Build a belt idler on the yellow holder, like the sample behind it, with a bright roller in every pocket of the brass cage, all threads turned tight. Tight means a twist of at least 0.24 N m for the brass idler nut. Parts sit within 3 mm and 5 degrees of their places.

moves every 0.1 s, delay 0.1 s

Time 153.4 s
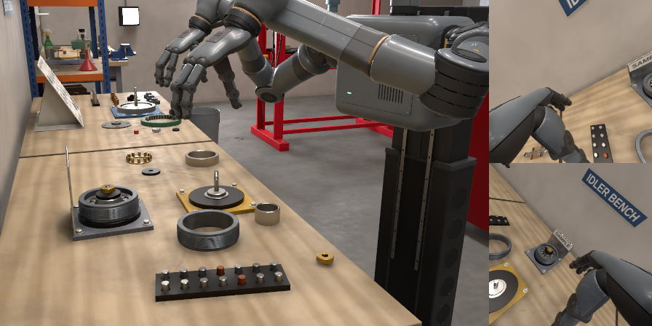C518 R461549582500600500418500443096t517487622i529606624m506607625r482607621e522563647 L484545462500600500582500558096t517513622i529394623m506393625r482393621e579530437

hold
R500497500 L500497500
R500491500e500491500 L500491500e500491500
R500483500e501483500 L500483500e500483500
R501477500e500477500 L501476500e500477500
R501473500e497476500 L501473500e499476500
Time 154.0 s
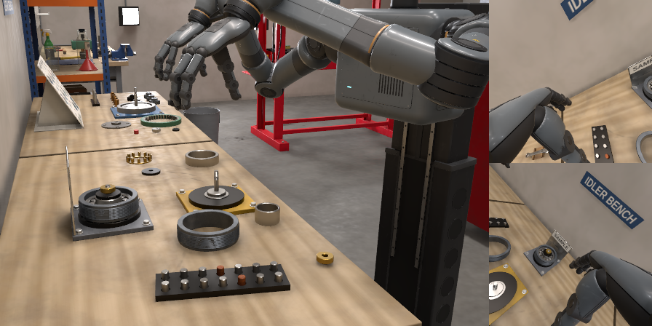C518 R461544582500600500418500443096t517487622i529606624m506607625r482607621e522560647 L483539462500600500582500558096t517513622i529394623m506393625r482393621e579526437

R500474500e497476500 L501474500e499476500
R500478500e499479500 L500478500e500479500
R500481500e501481500 L500481500e500481500
R500480500e501480500 L500480500e500480500
R500482500e503481500 L500482500e501480500
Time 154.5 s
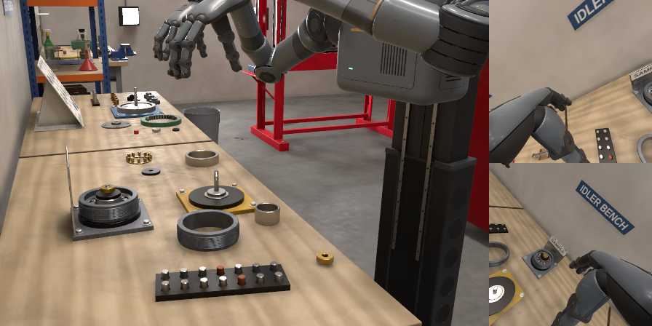C518 R461532582500600500418500443096t517487622i529606624m506607625r482607621e521548647 L484527462500600500582500558096t517513622i529394623m506393625r482393621e579515437

R501490500e505487500 L500489500e502486499
hold
R500500500
hold
hold
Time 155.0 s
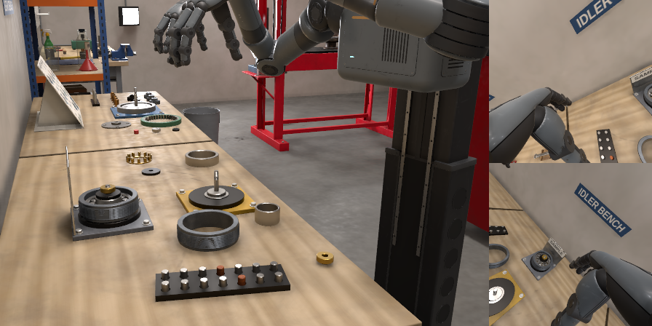C518 R461528582500600500418500443096t517487622i529606623m506607625r482607621e522542647 L484523462500600500582500558096t517513622i529394623m506393625r482393621e579509437

hold
B500500496
L501500500 B501500486
B502500469
L499500502 B503500453
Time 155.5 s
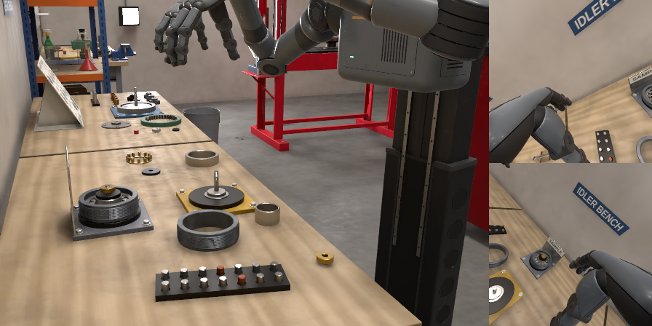C518 R462528585500600500417500445096t517487622i529606623m506607625r482607621e523542648 L482523465500600500583500556096t517513622i529394623m506393625r482393621e577509437

R499501503 L498500503 B504500441
B505500433
L499499502 B506500429
R501499500 B506500427
B505500430
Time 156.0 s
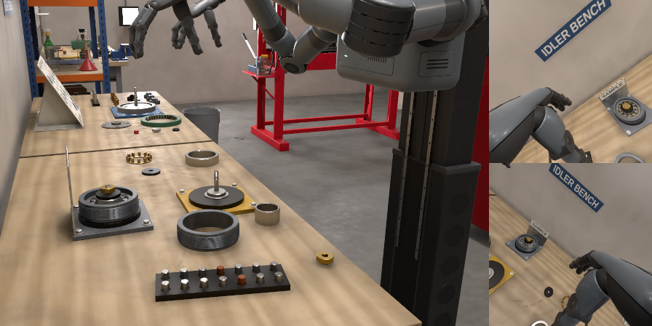C518 R469528616500600500406500465096t517487622i529606623m506607625r482607621e542542661 L461523495500600500594500535096t517513622i529394623m506393625r482393621e550509445

B504500438
B504500449
B503500462
L501500498 B502500476
R499499497 L501500497
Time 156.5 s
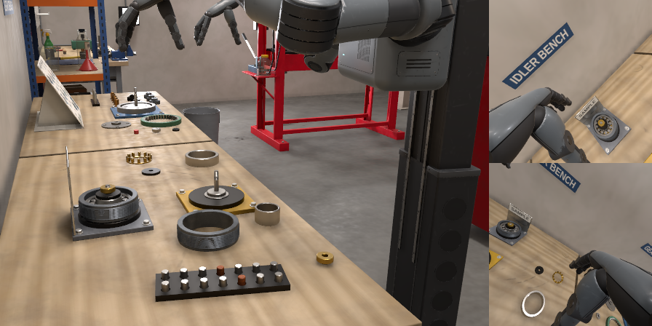C518 R481528640500600500401500484096t517487622i529606623m506607625r482607621e564542671 L449523523500600500599500516096t517513622i529394623m506393625r482393621e525509458

L501500496
hold
hold
hold
hold
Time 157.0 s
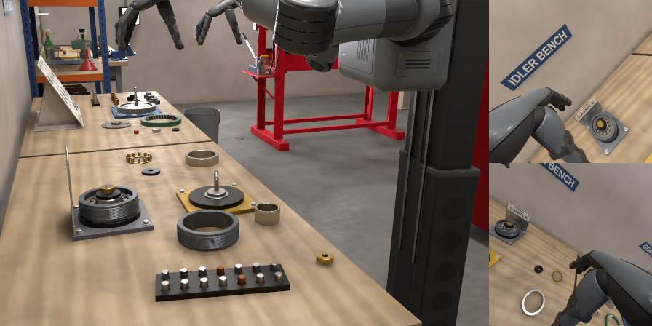C518 R481528640500600500401500485096t517487622i529606623m506607625r482607621e565542671 L449523523500600500599500516096t517513622i529394623m506393625r482393621e523509458

hold
R500500499
hold
hold
hold
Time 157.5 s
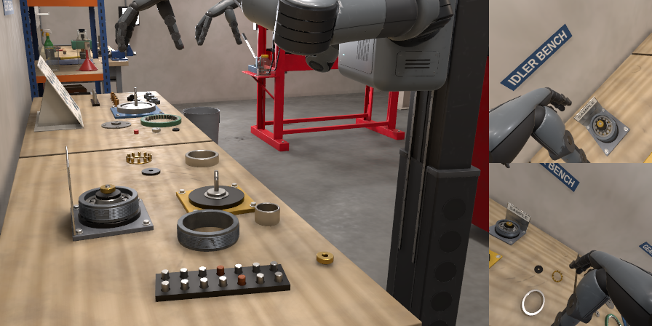C518 R481528640500600500401500485096t517487622i529606623m506607625r482607621e565542671 L449523523500600500599500516096t517513622i529394623m506393625r482393621e524509458

Rr500497501
Rr502477499
Rr505443481
Rr504440456
Rr502462451
hold
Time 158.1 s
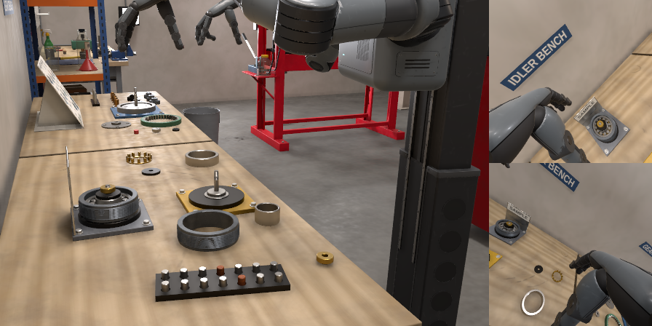C518 R481528640500600500401500485096t517487622i529606623m506607625r486563612e565542671 L449523523500600500599500516096t517513622i529394623m506393625r482393621e524509458

Rr500499489
Rr500500495
Rr500500496
R498503498500501500500
R494510495500503499500
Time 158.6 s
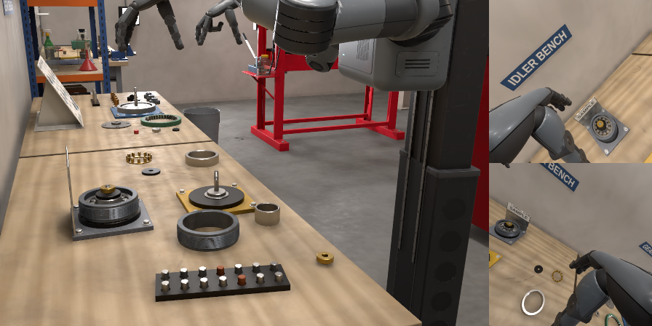C518 R481528640500600500401500485096t517487622i529606623m506607625r487540568e565542671 L449523523500600500599500516096t517513622i529394623m506393625r482393621e524509458

R489519492500505499500e498503498
R485527487500507499500e498506496
R483535482500509499500e498506496
R484539478500509499500e499506496
R487542475500508500500e499507496
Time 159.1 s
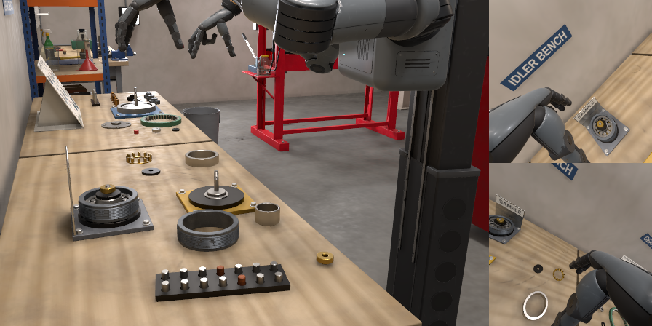C518 R476537635502600500400502493096t517487622i529606623m506607625r487540567e564543670 L449523523500600500599500516096t517513622i529394623m506393625r482393621e524509458

R491543473500507501500
R495541472501505501500
R498536473501504502500
R500529477
R502520483499501502500e503503498
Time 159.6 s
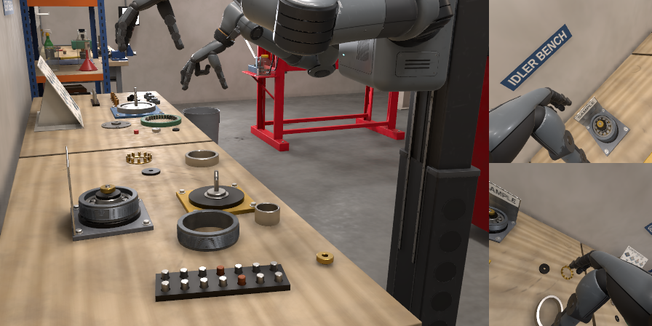C518 R470561621502600501400502507096t517487622i529606623m506607625r487540567e563547668 L449523523500600500599500516096t517513622i529394623m506393625r482393621e524509458

R502512490e502500500
R501505496
hold
hold
hold
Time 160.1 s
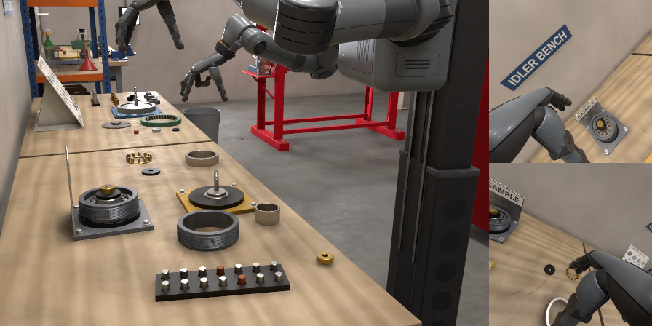C518 R471567616500600500400500508096t517487622i529606623m506607625r487540567e564548667 L449523523500600500599500516096t517513622i529394623m506393625r482393621e523509458

R494500503
R486500507
R476501512
R469503515
R462506518
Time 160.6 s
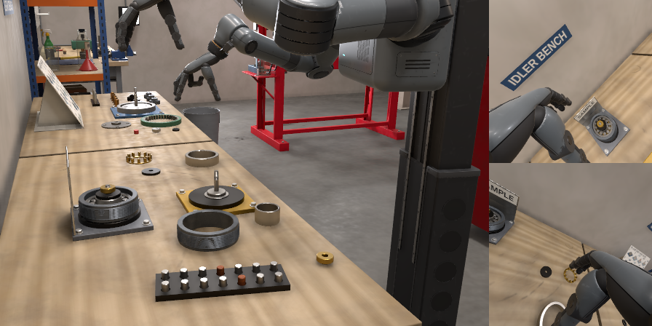C518 R463567619500600500400500508096t517487622i529606623m506607625r487540567e560548667 L449523523500600500599500516096t517513622i529394623m506393625r482393621e523509458

R457509521
R455512522
R456515521
R457520521
R458523520
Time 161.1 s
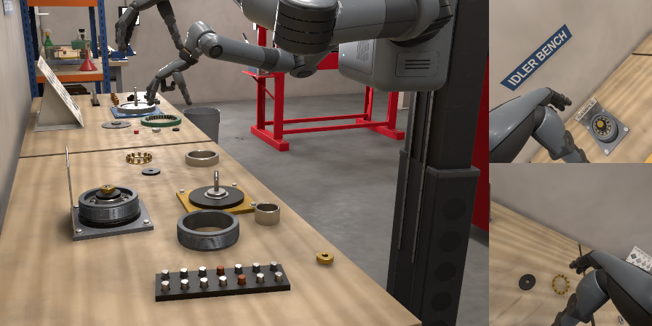C518 R440573630501600500400501508096t517487622i529606623m506607625r487540567e547546664 L449523523500600500599500516096t517513622i529394623m506393625r482393621e523509458

R460526519
R462529518
R466534517
R469539515
R476542512
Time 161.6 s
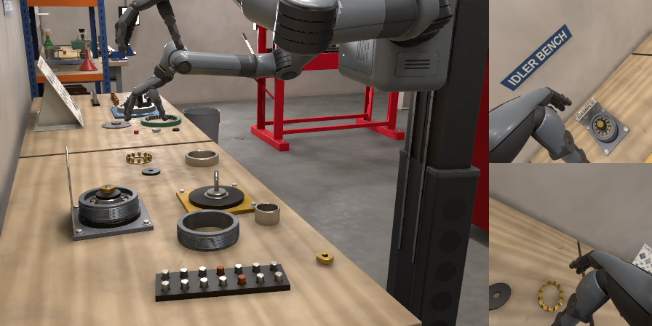C518 R420589640501600499400501508096t517487622i529606623m506607625r487540567e534547656 L449523523500600500599500516096t517513622i529394623m506393625r482393621e523509458

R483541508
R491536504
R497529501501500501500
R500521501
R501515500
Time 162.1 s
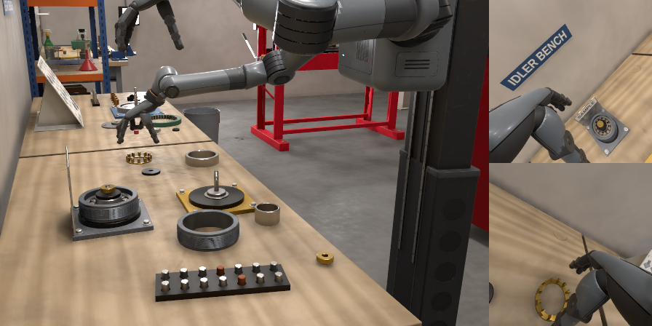C518 R413607643500600500400500508096t517487622i529606623m506607625r487540567e527549647 L449523523500600500599500516096t517513622i529394623m506393625r482393621e523509458

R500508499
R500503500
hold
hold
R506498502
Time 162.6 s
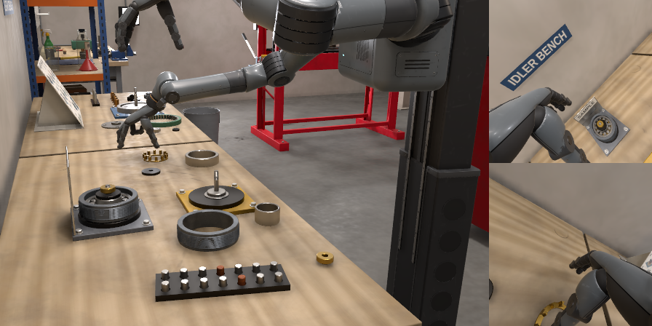C518 R413610643500600500400500508096t517487622i529606623m506607625r487540567e527550645 L449523523500600500599500516096t517513622i529394623m506393625r482393621e523509458

R512498505500499500500
R519498508500498500500
R522498509500497500500
R521499509500497500500
R517500507e515497514
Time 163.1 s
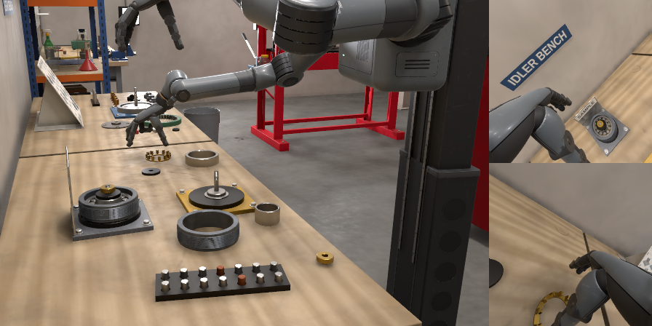C518 R421609646500600500400500505096t517487622i529606623m506607625r487540567e534552651 L449523523500600500599500516096t517513622i529394623m506393625r482393621e523509458

R509500503500499500500
R503500501
hold
hold
R506509502
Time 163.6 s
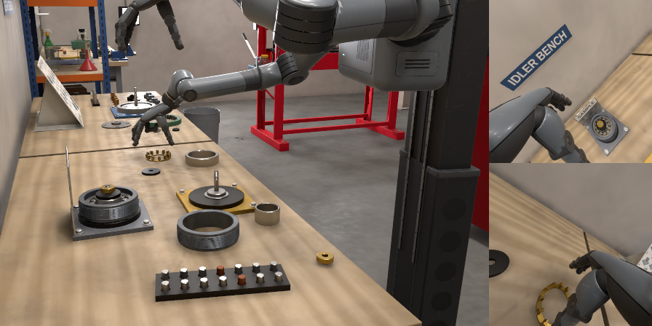C518 R424609648500600500400500504096t517487622i529606623m506607625r487540567e538551655 L449523523500600500599500516096t517513622i529394623m506393625r482393621e523509458

R510518505500499500500
R508521504
R503517501
R501512499
R500507499
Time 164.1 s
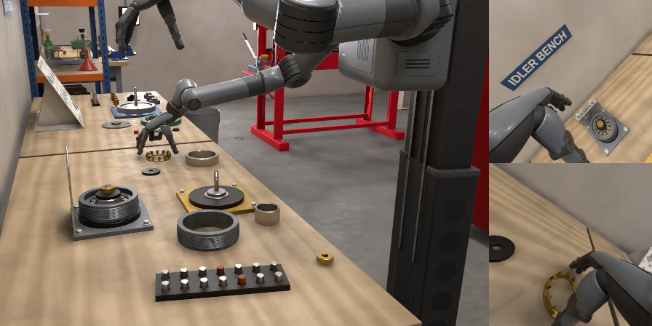C518 R427618649500600500400500503096t517487622i529606623m506607625r487540567e540553654 L449523523500600500599500516096t517513622i529394623m506393625r482393621e524509458

R500503500
hold
hold
R500500500t500503501i500498501m500497500
Rt500505501i500496501m500495500
Rt500505501m500495500
